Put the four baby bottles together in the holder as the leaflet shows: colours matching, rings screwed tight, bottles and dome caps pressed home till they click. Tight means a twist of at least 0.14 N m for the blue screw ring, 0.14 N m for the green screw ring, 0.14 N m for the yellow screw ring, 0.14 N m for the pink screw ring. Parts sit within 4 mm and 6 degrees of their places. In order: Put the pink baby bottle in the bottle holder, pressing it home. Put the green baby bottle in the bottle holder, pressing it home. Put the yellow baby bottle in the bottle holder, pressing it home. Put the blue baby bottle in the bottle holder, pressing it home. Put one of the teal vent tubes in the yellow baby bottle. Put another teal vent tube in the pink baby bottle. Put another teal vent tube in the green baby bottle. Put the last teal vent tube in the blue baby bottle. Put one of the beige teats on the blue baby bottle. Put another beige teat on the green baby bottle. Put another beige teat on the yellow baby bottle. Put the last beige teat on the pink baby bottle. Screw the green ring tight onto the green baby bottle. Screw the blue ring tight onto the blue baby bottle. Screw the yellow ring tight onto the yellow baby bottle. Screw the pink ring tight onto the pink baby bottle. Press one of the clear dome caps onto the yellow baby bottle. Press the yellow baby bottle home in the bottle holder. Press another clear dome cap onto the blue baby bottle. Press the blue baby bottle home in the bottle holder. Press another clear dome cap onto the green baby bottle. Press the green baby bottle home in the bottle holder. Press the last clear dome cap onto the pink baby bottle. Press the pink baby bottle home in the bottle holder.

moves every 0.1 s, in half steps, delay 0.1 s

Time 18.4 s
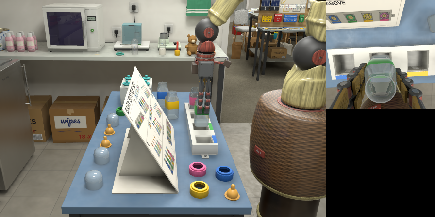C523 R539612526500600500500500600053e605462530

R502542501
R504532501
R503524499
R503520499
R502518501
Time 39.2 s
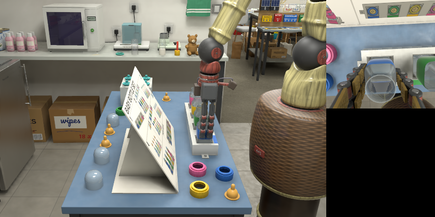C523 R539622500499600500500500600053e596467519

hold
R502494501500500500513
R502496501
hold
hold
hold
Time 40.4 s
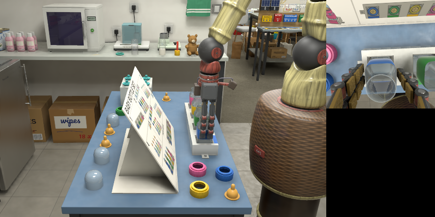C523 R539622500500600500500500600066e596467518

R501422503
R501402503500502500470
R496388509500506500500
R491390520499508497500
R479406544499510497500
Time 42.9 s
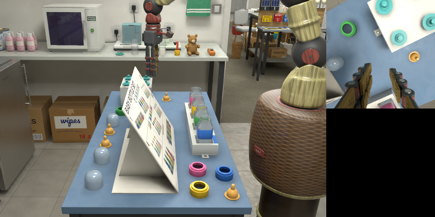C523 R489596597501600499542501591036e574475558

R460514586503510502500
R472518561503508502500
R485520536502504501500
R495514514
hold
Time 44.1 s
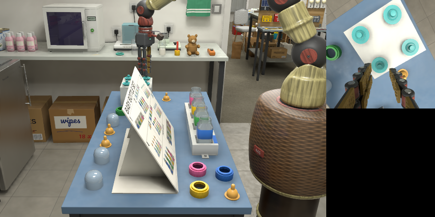C523 R481601614500600500547500588036e565487569

hold
hold
hold
R498510499
R498524499
R499536497
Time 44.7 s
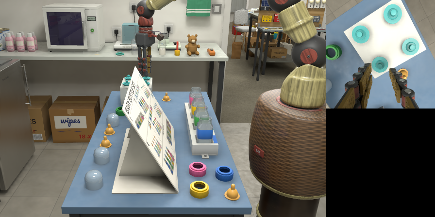C523 R481602614500600500547500588036e565487569

R501536498500500500464
R502532497
R503524499
R503510499
hold
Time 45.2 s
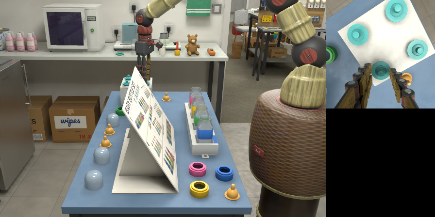C523 R480611614501600500548500588036e562491570

hold
hold
hold
hold
hold
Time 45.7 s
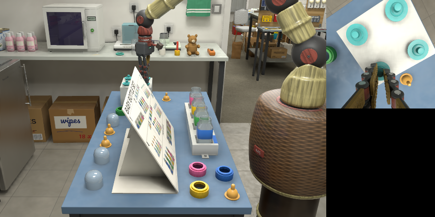C523 R481611614500600500548500588011e562491570

R501476498
R503454499
R503422499
R504406498
R504404498
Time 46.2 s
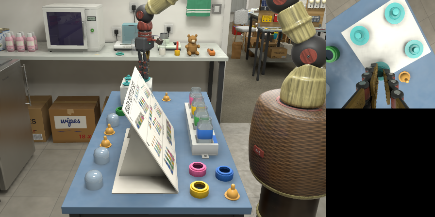C523 R480604614500600500547500588010e564488569

R505418496500500500500
R512442489500498500500
R520456478500496500500
R542468456500490500500
R561470437500486500500
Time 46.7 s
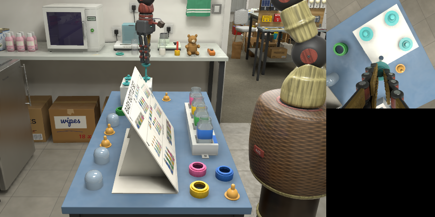C523 R482587612500600500546500589010e570480566

R576474422500482500500
R580476417498480499500
R581482415499480497500
R580484417499480497500
R580486417499480497500
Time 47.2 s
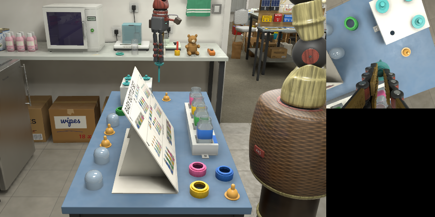C523 R499581594499600501533500595010e586467554

R581484415498480499500
R581486415497480498500
R581486415497480498500
R581488415498480499500
R581490415498480499500
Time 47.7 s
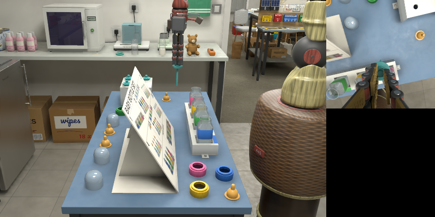C523 R519578573499600500516500599010e606458542

R578494420498482499500
R569496429498484499500
R552504446498488499500
R535508464498492496500
R517508483
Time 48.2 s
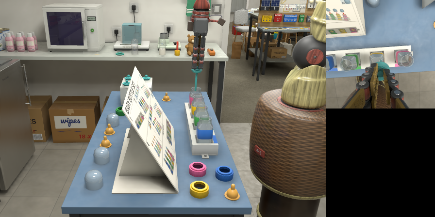C523 R537578555499600501501499600010e624454534

R505502493498500499500
hold
hold
hold
hold
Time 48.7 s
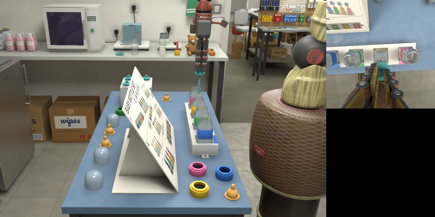C523 R538579552500600500500500600010e625454533

R503514502
R503536502
R503564502
R502580501
R502584501
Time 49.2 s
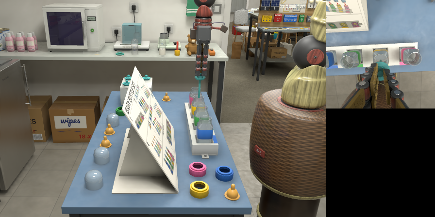C523 R539586552500600500500500600010e621456534

R503574502
R504552501
R504534501
R503518499
R503512499
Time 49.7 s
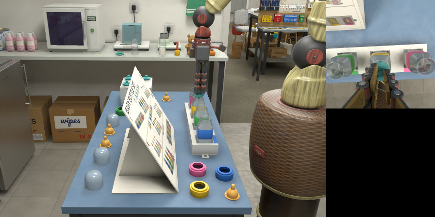C523 R539603553500600500500500600010e610459537

R501506498
hold
hold
R503500499500500500519
hold
hold
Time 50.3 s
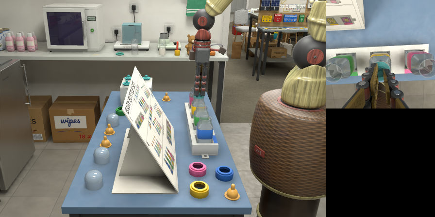C523 R539605553500600500500500600010e609460537

hold
hold
hold
hold
hold
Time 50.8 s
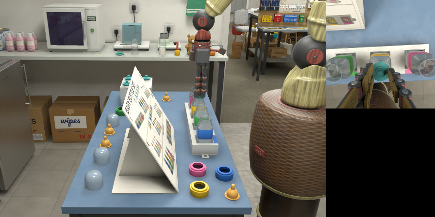C523 R539605552500600500500500600030e609460537

R502476501
R498456506500502500507
R486436524500506500500
R470432547500512500500
R453444572500516500500
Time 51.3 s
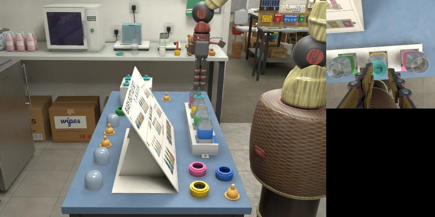C523 R537596555500600500503500600032e613458537

R441464588500520500500
R437486595500520500500
R434494598502520501500
R437502598503518499500
R438504596503518499500
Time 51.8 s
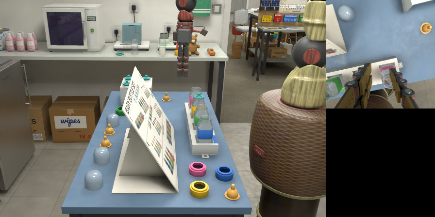C523 R522590577500600499519501598037e602460544

R438506596502520501500
R439508594502520501500
R439510594503520502500
R437510595503520502500
R437510595502520501500
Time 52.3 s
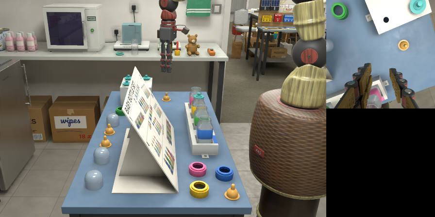C523 R505593601501600499535500594037e586469557

R437510595502518501500
R438512593502518501500
R439514591503520502500
R444516588503518502500
R448518578503516502500
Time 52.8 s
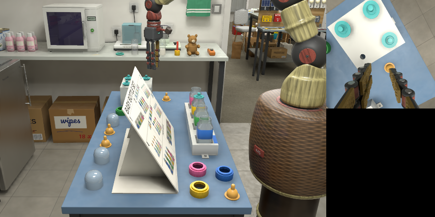C523 R489596625501600499550500586037e571483572

R462520559502512501500
R475518536
R489510516502502504500
hold
hold
